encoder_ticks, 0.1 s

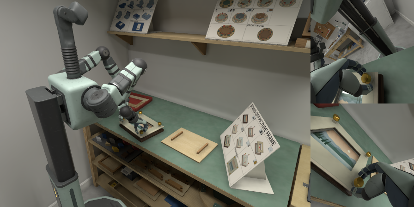R joints 114 -13 38 135 65 37 64, 363 -100 928, 0 0 -100, 98 -18 0, 34, tips 14 16 104, 20 63 105, 5 63 105, -8 34 52. L joints 118 6 10 103 -17 -42 -128, 374 116 930, 0 1 -100, 74 67 1, 34, tips 11 -16 104, 20 -63 105, 6 -64 105, -8 -35 49. Torso joints 826. Base. Camera -276 -909 1617, 62 65 -43, 72 -69 -1
3346,1906,2484,3588,2787,2471,2771,34,14,16,104,20,63,105,5,63,105,-8,34,52,3390,2118,2156,3216,1853,1571,596,34,11,-16,104,20,-63,105,6,-64,105,-8,-35,49,826,0,0,2048

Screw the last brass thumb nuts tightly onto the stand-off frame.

3345,1998,2450,3615,2680,2604,2499,37,13,14,104,20,64,105,5,64,105,-8,34,55,3398,2183,2167,3266,1859,1666,692,37,11,-14,104,20,-64,105,6,-64,105,-8,-34,54,826,0,0,2048
